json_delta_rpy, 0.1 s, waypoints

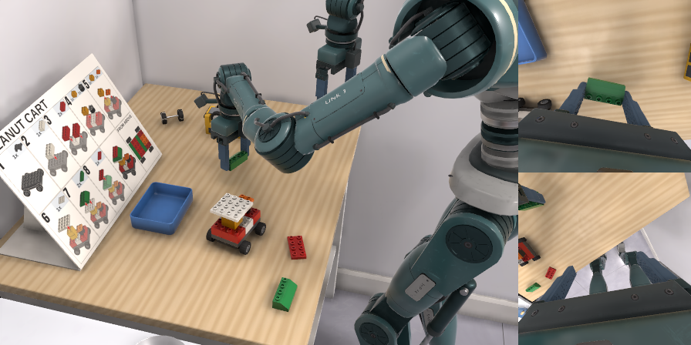R 352 14 214, 0 0 -100, 0 -100 0, 110. L 507 189 63, 1 0 -100, 0 -100 0, 63. Base. Camera -220 1039 840, 49 -64 -59, -79 -61 1

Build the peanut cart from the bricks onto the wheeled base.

{"right": {"position": {"x": 0.0, "y": 0.1, "z": -0.1}}, "left": {"position": {"x": -6.9, "y": 9.7, "z": 8.6}, "rotation": {"roll": 0.0, "pitch": 0.1, "yaw": 5.4}, "grip": 0.46}, "base": {"forward": 0.1, "left": -0.3, "turn_left": 0.0}}
